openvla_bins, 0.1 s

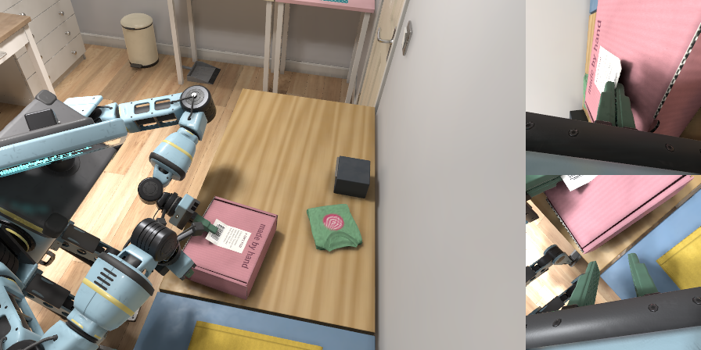R -202 230 1006, 10 47 88, 75 54 -38, 40. L -146 160 1160, 83 54 10, -42 52 74, 0. Base. Camera 1813, 4 -70 -71

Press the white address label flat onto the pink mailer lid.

135 128 129 126 135 139 93 128 128 128 128 128 128 8 128 128 128
